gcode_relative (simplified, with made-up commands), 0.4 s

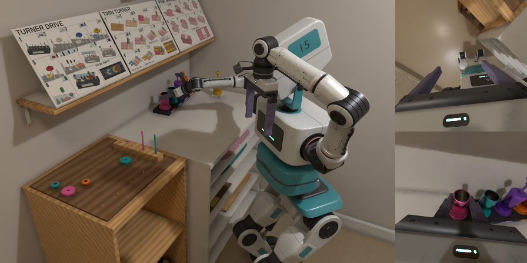R 395 -784 97, 55 -69 -47, -78 -62 0, 49. L 274 133 351, 0 0 -100, 0 -100 0, 128. Base. Camera 789 1044 876, -27 -83 -48, -95 31 0

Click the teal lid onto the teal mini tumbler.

T1 G91 G1 X-1.6 Y2.4 Z3.9 A0.0 B0.0 C0.0 S68.4
